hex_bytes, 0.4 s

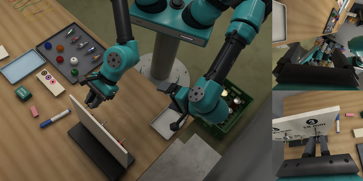R -122 781 371, -50 71 -50, -71 -1 71, 17. L 151 800 413, -62 59 52, -51 -81 30, 94. Camera 972, 4 88 48, 100 -4 0

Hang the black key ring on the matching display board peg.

832809895800800800FFF800800800800800800000
